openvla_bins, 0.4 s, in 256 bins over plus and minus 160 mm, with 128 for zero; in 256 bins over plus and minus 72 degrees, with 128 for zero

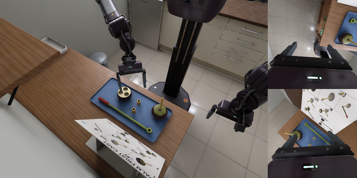R -5 -10 737, 13 93 34, -98 16 -7, 110. L 389 146 647, 3 58 82, -86 -40 31, 110. Base. Camera 881, -3 -58 -82

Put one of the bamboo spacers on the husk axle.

129 132 133 128 128 128 255 129 132 133 128 128 128 255 128 128 128
